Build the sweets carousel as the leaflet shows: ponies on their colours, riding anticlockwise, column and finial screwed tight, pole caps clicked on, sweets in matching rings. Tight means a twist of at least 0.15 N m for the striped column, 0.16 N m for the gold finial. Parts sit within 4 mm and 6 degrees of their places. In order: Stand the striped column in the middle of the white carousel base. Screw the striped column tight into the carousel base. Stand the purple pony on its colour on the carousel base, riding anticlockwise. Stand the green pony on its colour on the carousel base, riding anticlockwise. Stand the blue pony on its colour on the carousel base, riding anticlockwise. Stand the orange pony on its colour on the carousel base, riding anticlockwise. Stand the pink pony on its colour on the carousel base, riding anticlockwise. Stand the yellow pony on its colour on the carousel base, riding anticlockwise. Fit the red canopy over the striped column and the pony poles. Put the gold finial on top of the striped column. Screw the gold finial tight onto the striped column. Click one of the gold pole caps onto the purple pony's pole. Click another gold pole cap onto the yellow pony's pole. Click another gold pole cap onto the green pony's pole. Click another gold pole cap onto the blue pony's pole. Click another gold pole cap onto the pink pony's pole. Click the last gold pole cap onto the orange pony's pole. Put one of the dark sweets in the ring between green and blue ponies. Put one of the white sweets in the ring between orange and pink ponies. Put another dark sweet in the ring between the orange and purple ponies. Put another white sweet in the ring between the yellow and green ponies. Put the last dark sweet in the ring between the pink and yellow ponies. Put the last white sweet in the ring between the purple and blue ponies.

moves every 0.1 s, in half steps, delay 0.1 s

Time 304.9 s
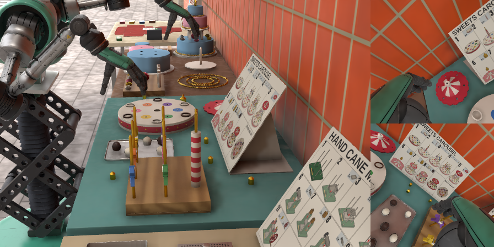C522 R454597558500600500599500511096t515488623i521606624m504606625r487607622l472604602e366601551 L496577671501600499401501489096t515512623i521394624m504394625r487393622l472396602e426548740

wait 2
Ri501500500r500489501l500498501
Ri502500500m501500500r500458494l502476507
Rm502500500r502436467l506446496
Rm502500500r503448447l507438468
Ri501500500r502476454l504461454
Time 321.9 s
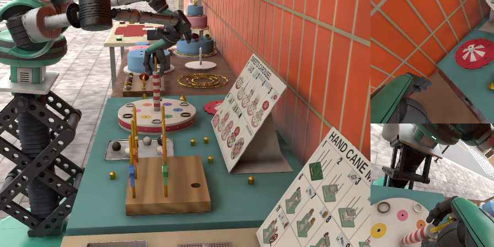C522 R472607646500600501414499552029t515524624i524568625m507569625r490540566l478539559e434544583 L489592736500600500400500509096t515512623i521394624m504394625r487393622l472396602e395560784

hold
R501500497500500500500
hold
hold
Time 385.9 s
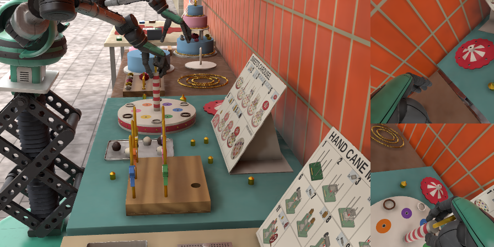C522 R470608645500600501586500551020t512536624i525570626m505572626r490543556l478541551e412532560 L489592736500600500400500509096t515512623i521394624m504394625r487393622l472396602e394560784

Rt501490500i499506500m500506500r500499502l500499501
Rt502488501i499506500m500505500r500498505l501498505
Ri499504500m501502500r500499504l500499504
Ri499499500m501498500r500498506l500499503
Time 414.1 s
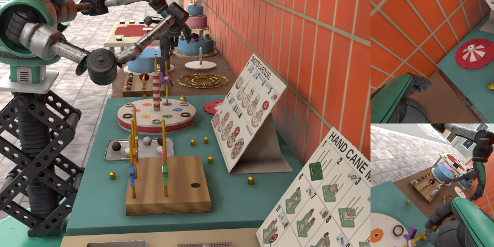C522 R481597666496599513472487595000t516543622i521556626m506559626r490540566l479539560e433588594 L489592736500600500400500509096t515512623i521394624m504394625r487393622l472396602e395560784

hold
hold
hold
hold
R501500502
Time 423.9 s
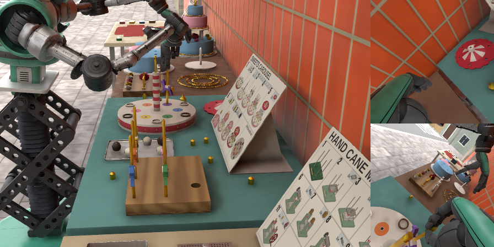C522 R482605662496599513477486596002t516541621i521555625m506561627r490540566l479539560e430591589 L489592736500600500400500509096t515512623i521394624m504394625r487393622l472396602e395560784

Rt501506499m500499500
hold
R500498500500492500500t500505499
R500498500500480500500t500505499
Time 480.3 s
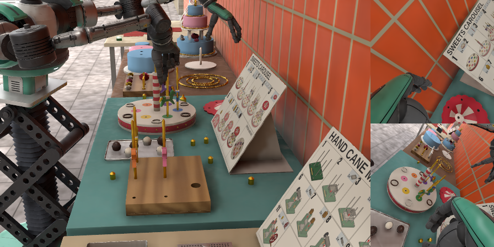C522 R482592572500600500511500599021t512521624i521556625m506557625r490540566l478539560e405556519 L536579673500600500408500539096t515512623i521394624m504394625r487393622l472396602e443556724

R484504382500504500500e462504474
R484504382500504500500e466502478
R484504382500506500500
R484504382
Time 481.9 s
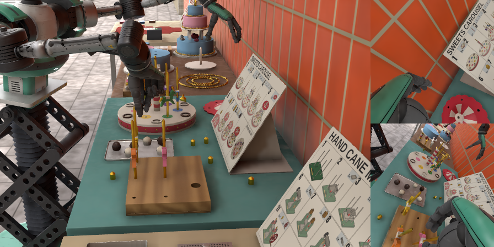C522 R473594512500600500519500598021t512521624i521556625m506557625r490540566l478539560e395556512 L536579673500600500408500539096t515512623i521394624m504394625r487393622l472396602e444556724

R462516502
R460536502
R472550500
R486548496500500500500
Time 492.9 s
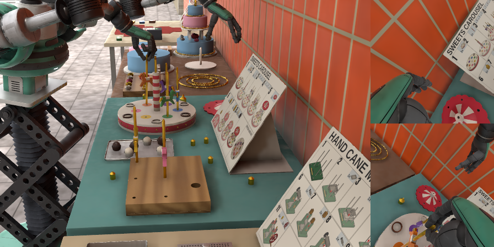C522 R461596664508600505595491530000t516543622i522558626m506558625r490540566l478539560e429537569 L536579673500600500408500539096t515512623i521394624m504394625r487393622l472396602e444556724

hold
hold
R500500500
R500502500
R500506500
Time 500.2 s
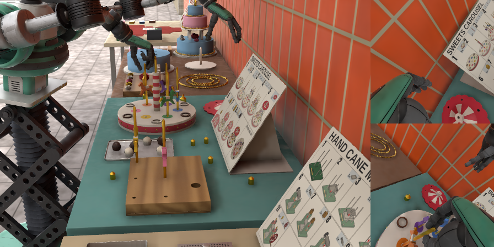C522 R460605663508600505592491538013t515530624i521557625m506559625r490540566l478539560e430540567 L536579673500600500408500539096t515512623i521394624m504394625r487393622l472396602e444556724

Rt498491500
Rt498492500
hold
Rt499499500
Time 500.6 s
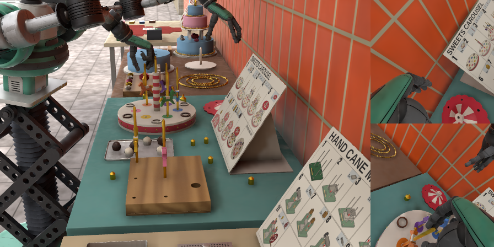C522 R460605663508600505592491538023t513520625i521557625m506559625r490540566l478539560e430540567 L536579673500600500408500539096t515512623i521394624m504394625r487393622l472396602e444556724

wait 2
R502498500t503510500i503499500m500498500
R506494502
R506478502t502509500m500498500
R502458500t501507500
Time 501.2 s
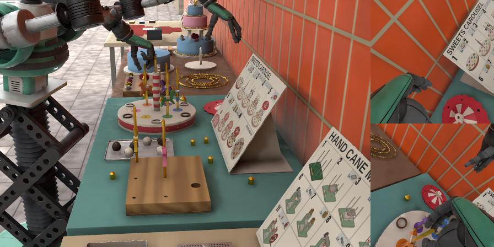C522 R460604663508600505592491537014t515528625i524556625m506557625r490540566l478539560e430540567 L536579673500600500408500539096t515512623i521394624m504394625r487393622l472396602e444556724

R500430496t500506500
R500412488500502500500t500506500
R506412458500504502500t500503499i500499500m500499499e478460462
R510430426498504502500t500506498i499497499m500497499r500500499l501500499
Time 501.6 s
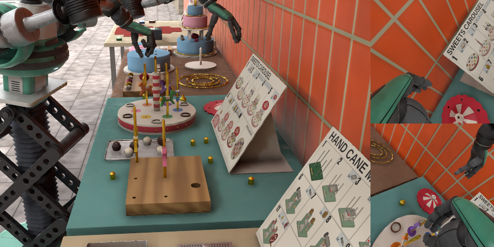C522 R461592662508600505592491537007t515534625i524556625m506557625r490540566l478539560e428536565 L536579673500600500408500539096t515512623i521394624m504394625r487393622l472396602e444556724

R516460400498504502500t500502499i499500500m500499500r500501500l501500500
R520488386498506502500t500506499i499499500m500498500r500500499l500500499
R522504380t501508498i500498499m500497498r500500497l500500497
R520508380498504502500t501510497i500496499m499496498r500500497l501500497e454520402
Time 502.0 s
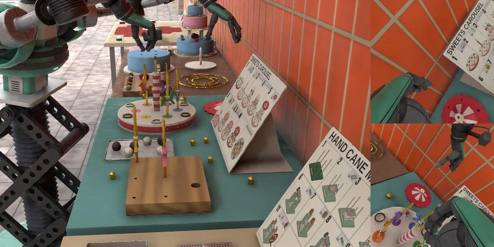C522 R464583644507600504594492534002t515538623i523555625m506555625r490541566l479539559e422533549 L536579673500600500408500539096t515512623i521394624m504394625r487393622l472396602e443556724

R520510382498504502500t499496502i501502501m500503501r500500501l500500501e448520410
R520510384498506504500t499494502r500500502l500500502e442518414
R520510382498506504500e440524422
R520508382i500501500r500500501l500500501e436526428
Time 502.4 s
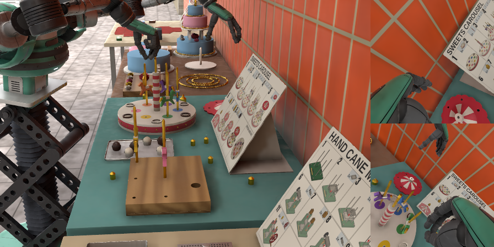C522 R468585618505600503595494530002t515539624i524556626m506556625r490540565l479539559e412537530 L536579673500600500408500539096t515512623i521394624m504394625r487393622l472396602e444556724

R520510382498504502500e434528434
R520508382498506502500e434528442
R522508382498506502500e436524452
R520510382500506502500e434524456
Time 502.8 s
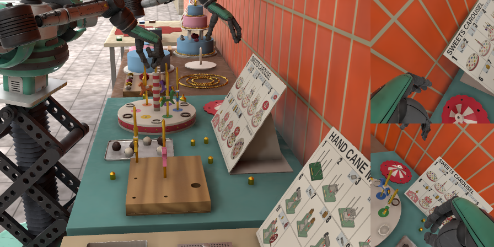C522 R472587594504600502596495527004t515537624i524556625m506557625r490540566l478539559e399543517 L536579673500600500408500539096t515512623i521394624m504394625r487393622l472396602e443556724

R520508382500504502500e440520466
R520508382498504502500
R520508382498506502500
R520510382498506502500
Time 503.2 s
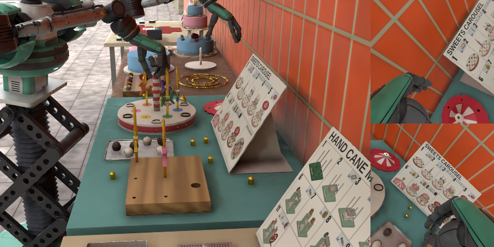C522 R476589570503600502597497524004t515537624i524556625m506557625r490540566l478539559e387547509 L536579673500600500408500539096t515512623i521394624m504394625r487393622l472396602e444556724

R522508382
R522510382498504502500
R520508382498506502500
R520508382500506502500e484502494
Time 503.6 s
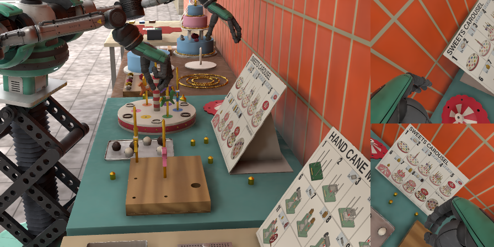C522 R481591546502600501598498521004t515537624i524556625m506557625r490540566l478539559e379551506 L536579673500600500408500539096t515512623i521394624m504394625r487393622l472396602e444556724

R520508382500506500500
R520508382498506500500
R520510386498504502500
R520508392498504502500
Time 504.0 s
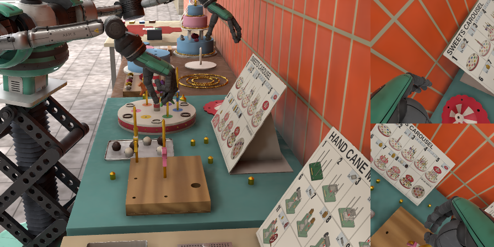C522 R484593525501600501598499518004t515537624i524556625m506557625r490540566l478539559e377553506 L536579673500600500408500539096t515512623i521394624m504394625r487393622l472396602e443556724

R516506416
R508504442
R504500472
hold
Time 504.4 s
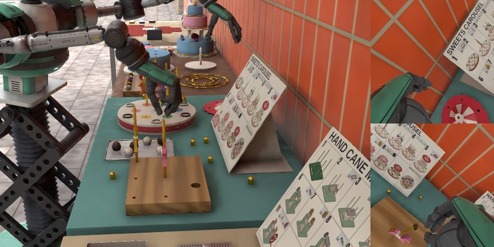C522 R487594507500600500599500516004t515537624i524556625m506557625r490540566l478539559e380554506 L536579673500600500408500539096t515512623i521394624m504394625r487393622l472396602e444556724

R500498500500502500500
hold
hold
Rt500494500i499502500
hold
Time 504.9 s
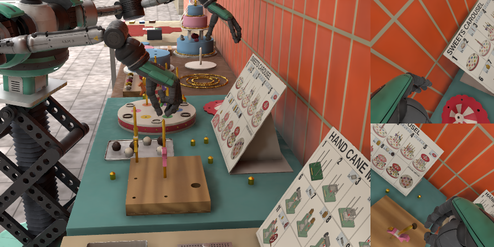C522 R487594506500600500599500515004t515537624i524556625m506557625r490540566l478539559e380554506 L536579673500600500408500539096t515512623i521394624m504394625r487393622l472396602e444556724

Rt500494500
Rt499493500i499501500
Rt499492500i499500500
Rt499492500i499500500
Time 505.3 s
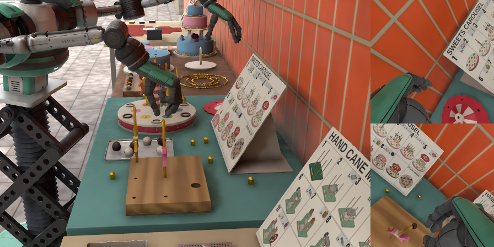C522 R487594506500600500599500515012t514530624i523558625m506557625r490540566l478539559e380554506 L536579673500600500408500539096t515512623i521394624m504394625r487393622l472396602e444556724

Ri499500500
hold
hold
hold
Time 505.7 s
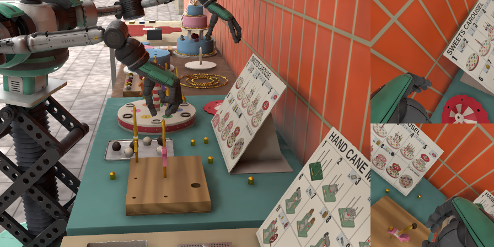C522 R487594506500600500599500515020t513523624i521558625m506557625r490540566l478539559e380554506 L536579673500600500408500539096t515512623i521394624m504394625r487393622l472396602e444556724

Ri500497500
hold
hold
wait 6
R498506522
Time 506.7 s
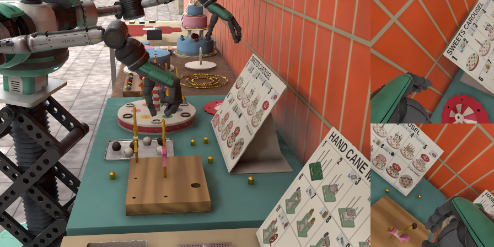C522 R487594506500600500599500515018t513523624i521555625m506557625r490540566l478539559e380554506 L536579673500600500408500539096t515512623i521394624m504394625r487393622l472396602e444556724

R496514542
R494534544
R496548530e494506498
R494552514500500500500e492506498
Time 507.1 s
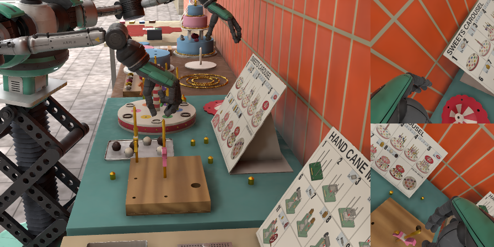C522 R487597512500600500599500515018t513523624i521555625m506557625r490540566l478539559e379554506 L536579673500600500408500539096t515512623i521394624m504394625r487393622l472396602e444556724

R492538504
R490522500
hold
hold
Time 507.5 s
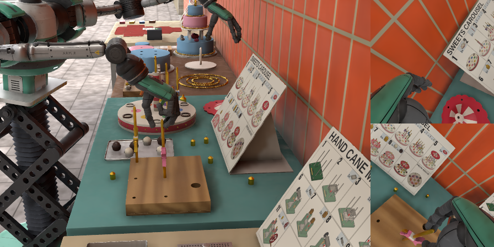C522 R485605514500600500599500515018t513523624i521555625m506557625r490540566l478539559e378556505 L536579673500600500408500539096t515512623i521394624m504394625r487393622l472396602e443555724

hold
hold
R500500500t500505500
Rt500507500
Rt501509499
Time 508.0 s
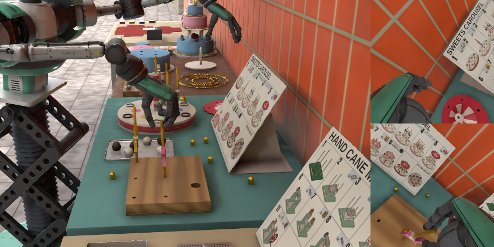C522 R485605514500600500599500515018t514523624i521555625m506557625r490540566l478539559e377556505 L536579673500600500408500539096t515512623i521394624m504394625r487393622l472396602e443555724

Rt501509499
Rt501509498
Rt501508499
Rt501508498
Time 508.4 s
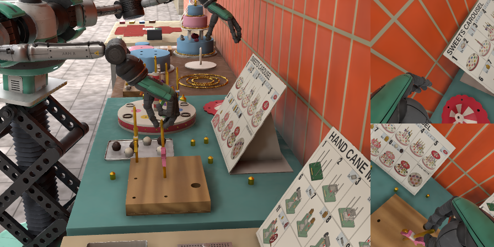C522 R485605514500600500599500515006t515535623i521555625m506557625r490540566l478539559e378556505 L536579673500600500408500539096t515512623i521394624m504394625r487393622l472396602e443555724

Rt501507499
Rt501508498
hold
Rm500498499
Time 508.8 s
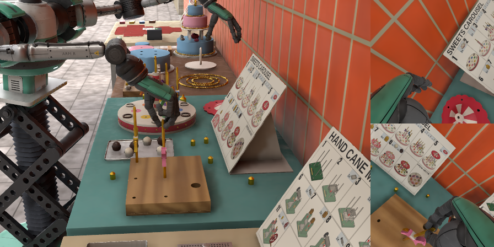C522 R485605514500600500599500515002t515540622i521556626m506558626r490540566l478539559e378556505 L536579673500600500408500539096t515512623i521394624m504394625r487393622l472396602e443555724

Rm500497499
Rt500504499i499497499
R500492500i499496499
R500482500
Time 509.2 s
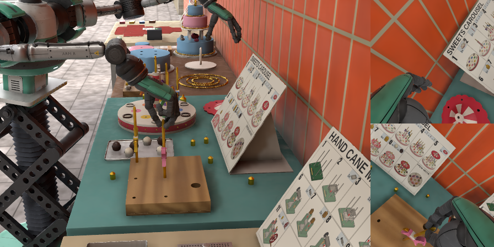C522 R485605514500600500599500515001t516541623i521556626m507558626r490540566l478539559e378556505 L536579673500600500408500539096t515512623i521394624m504394625r487393622l472396602e443555724

R500472500
R498468500
R498474500
hold
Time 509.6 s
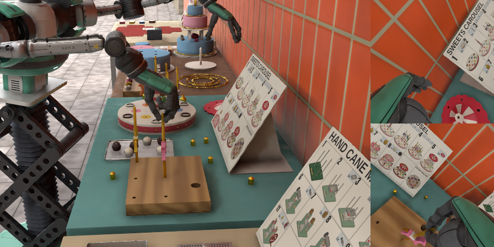C522 R485601514500600500599500515001t515541623i521556626m507558626r490540566l478539559e378555505 L536579673500600500408500539096t515512623i521394624m504394625r487393622l472396602e443555724

R500496500
hold
hold
R500480500
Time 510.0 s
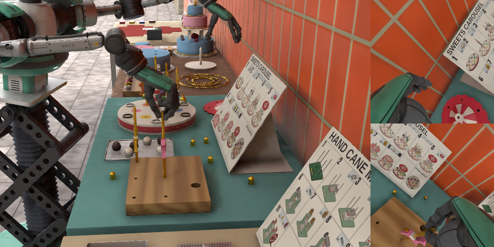C522 R485599514500600500599500515001t515541623i521556626m507558626r490540566l478539559e378555506 L536579673500600500408500539096t515512623i521394624m504394625r487393622l472396602e443555724

R500460502
R498440504
R496434506
R494440518
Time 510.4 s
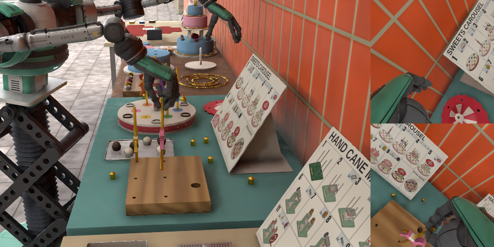C522 R485593514500600500599500515001t515541623i521556626m507558626r490540566l478539559e378553506 L536579673500600500408500539096t515512623i521394624m504394625r487393622l472396602e443555724

R492454534
R484474560
R480486580e490488498 Le502500500
R474496598
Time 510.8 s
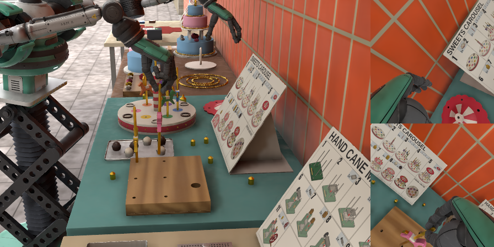C522 R483583523500600500599500515001t515541623i521556626m507558626r490540566l478539559e378551506 L536579673500600500408500539096t515512623i521394624m504394625r487393622l472396602e443555724

R472498610
R470500616
R470500618
R470500616
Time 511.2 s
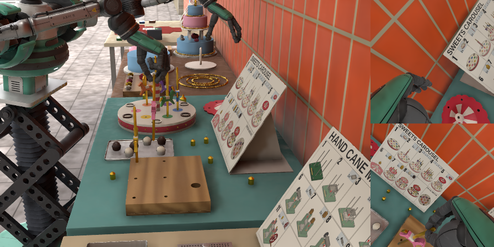C522 R478583545500600500599500515001t515541623i521556626m507558626r490540566l478539559e377550506 L536579673500600500408500539096t515512623i521394624m504394625r487393622l472396602e443555724

R470500616e528480512
R470500618500502502500e536472516
R470500618
R470500618
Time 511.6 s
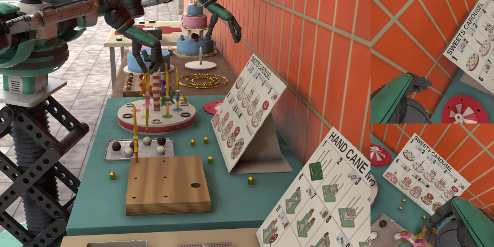C522 R472583568500600500599500514001t515541623i521556626m507558626r490540566l478539559e382546508 L536579673500600500408500539096t515512623i521394624m504394625r487393622l472396602e443555724

R470500616
R470500616
R470500618e566468548
R470498618e566462556
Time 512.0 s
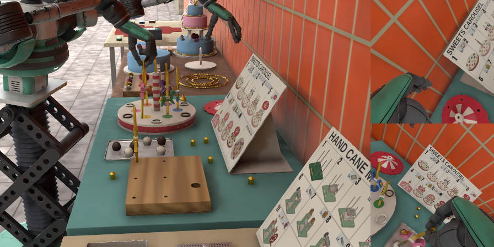C522 R466583592500600500599501514001t515541623i521556626m507558626r490540566l478539559e394541514 L536579673500600500408500539096t515512623i521394624m504394625r487393622l472396602e443555724

R470500618e568462568
R470498616e568466578
R470500616e566470586
R470500616e560470592
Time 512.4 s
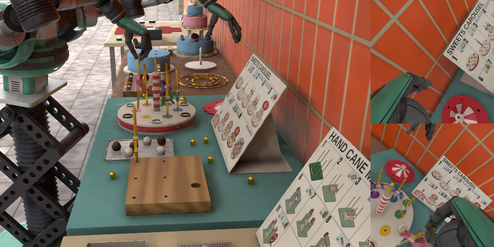C522 R460583615499600500599501514001t515541623i521556626m507558626r490540566l478539559e408534527 L536579673500600500408500539096t515512623i521394624m504394625r487393622l472396602e443555724

R470500614
R472500604
R476506590
R482520566
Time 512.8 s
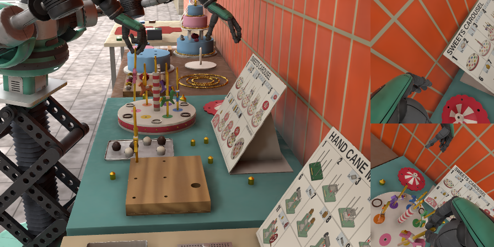C522 R454583637499600500599501514001t515541623i521556626m507558626r490540566l478539559e419529546 L536579673500600500408500539096t515512623i521394624m504394625r487393622l472396602e443555724

R488534542
R494542520500502498500e512506526
R498540508e508506514
R500530502
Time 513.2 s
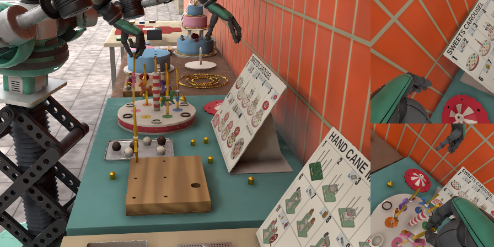C522 R452590645500600499599500514001t515541623i521556626m507558626r490540566l478539559e423529556 L536579673500600500408500539096t515512623i521394624m504394625r487393622l472396602e443555724

R500518500
R500508500
hold
hold
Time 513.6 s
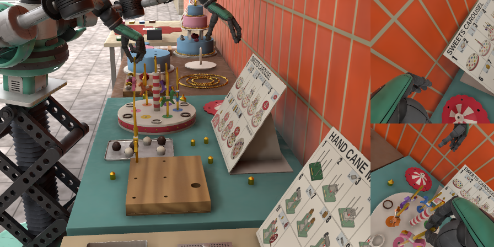C522 R452594645500600500599500514001t515541623i521556626m507558626r490540566l478539559e424531557 L536579673500600500408500539096t515512623i521394624m504394625r487393622l472396602e443555724

hold
hold
hold
hold
